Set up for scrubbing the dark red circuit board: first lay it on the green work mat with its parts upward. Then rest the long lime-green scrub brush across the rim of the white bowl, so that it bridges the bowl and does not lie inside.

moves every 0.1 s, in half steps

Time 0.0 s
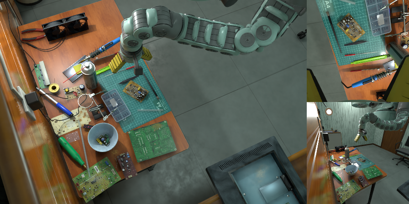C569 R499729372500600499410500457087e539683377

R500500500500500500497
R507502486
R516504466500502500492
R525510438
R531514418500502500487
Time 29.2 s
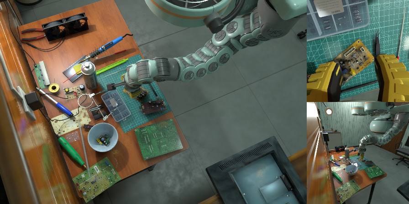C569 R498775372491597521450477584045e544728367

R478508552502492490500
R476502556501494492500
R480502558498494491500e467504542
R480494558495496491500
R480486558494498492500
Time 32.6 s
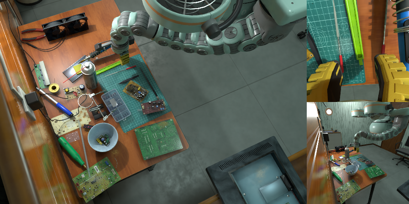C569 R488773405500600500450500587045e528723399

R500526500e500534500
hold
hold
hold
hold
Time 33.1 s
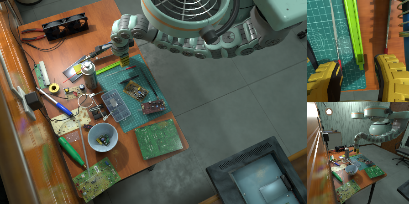C569 R488777405500600500450500587045e528727399

hold
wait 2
Re500504500
hold
Re498510501
R499498498e498510501
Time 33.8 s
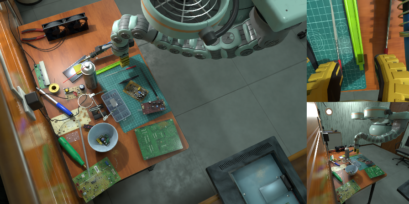C569 R488777405500600500450500587045e528728399

Re498514501
Re497512500
Re497512500
Re496506495
R498498501e497498490
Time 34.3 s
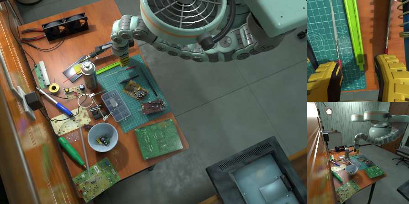C569 R488777405500600500450500587045e528731399

Re497498487
Re497500487
Re497500487
Re497498487
Re498500488
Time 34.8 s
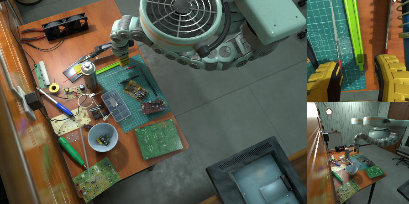C569 R488777405500600500450500587045e527731396

hold
Re498500491
hold
Re498502494
hold
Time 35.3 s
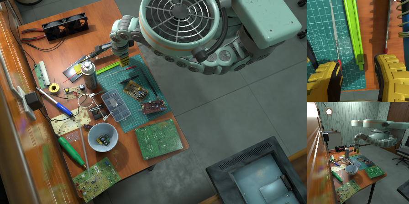C569 R488777405500600500450500587045e526731394

R500502500e499500496
hold
hold
hold
hold
